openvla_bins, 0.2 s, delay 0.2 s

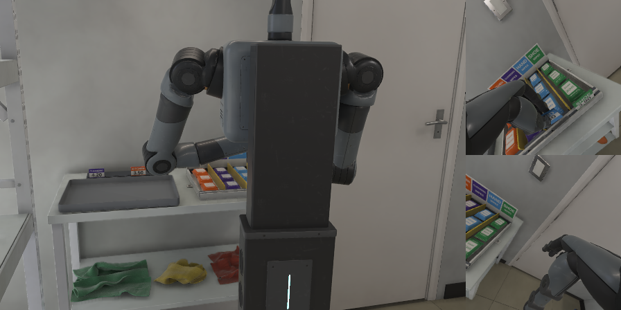R 387 -109 1549, -2 97 24, -10 -24 97, 96, tips 17 -13 122, 29 106 123, 6 107 125, -18 107 121. L 91 53 1524, -2 97 24, 16 24 -96, 0, tips 17 -38 124, 24 -54 125, 6 -55 125, -13 -42 58. Base. Camera 511, 2 -97 -24

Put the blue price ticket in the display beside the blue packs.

128 128 128 128 128 128 255 128 128 128 128 128 128 128 128 128 128 128 128 128 128 128 128 128 128 0 128 128 128 128 128 128 128 128 128 128 128 128 128 128 128
